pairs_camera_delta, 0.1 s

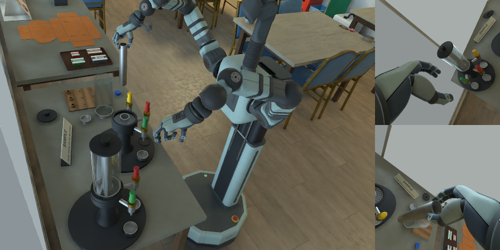R -289 -358 1377, -16 74 66, -96 5 -29, 28, tips 12 19 104, 20 59 105, 5 61 105, -8 36 47. L -52 42 925, -15 73 67, 98 3 19, 55, tips 13 -5 104, 20 -73 105, 6 -73 106, -8 -34 55. Base. Camera 1939, 16 -73 -66

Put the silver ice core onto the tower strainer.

R: position x=+15 y=+31 z=-44 rotation rx=+0.7 ry=-2.9 rz=-2.7 grip=-15 thumb thumb_x=+1 thumb_y=+15 thumb_z=-4 index index_x=-1 index_y=-7 index_z=-1 middle middle_x=+1 middle_y=-9 middle_z=-4 ring ring_x=+0 ring_y=+0 ring_z=+0 | L: position x=+0 y=+0 z=+0 grip=+1 thumb thumb_x=+0 thumb_y=+0 thumb_z=+0 index index_x=+0 index_y=+0 index_z=+0 middle middle_x=+0 middle_y=+0 middle_z=+0 ring ring_x=+0 ring_y=+0 ring_z=+0 | base forward=+0 left=+0 turn_left=+0.0
